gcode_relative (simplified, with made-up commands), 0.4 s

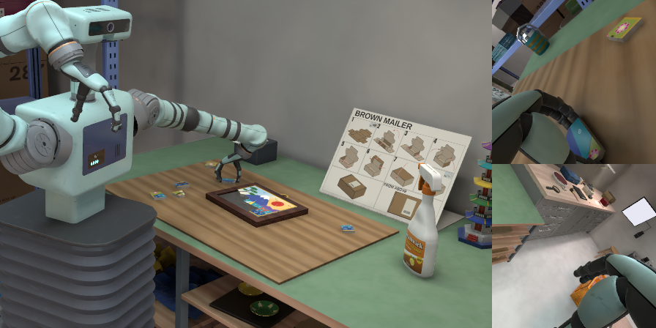R 363 -391 536, 0 0 -100, 100 0 0, 81, tips 13 -10 103, 18 89 104, 3 90 105. L 87 728 22, 0 0 -100, 95 32 0, 52, tips 13 -6 104, 18 -71 105, 3 -69 105. Base. Camera 1137 -1366 874, -40 86 -32, 90 44 5

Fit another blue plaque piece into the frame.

T2 G91 G1 X2.3 Y-2.4 Z15.5 A-0.1 B0.0 C2.0 S34.1
T2 M100 (thumb) 1.2 -14.2 -1.0
T2 M100 (index) 0.0 6.5 0.0
T2 M100 (middle) 0.0 1.4 -0.9
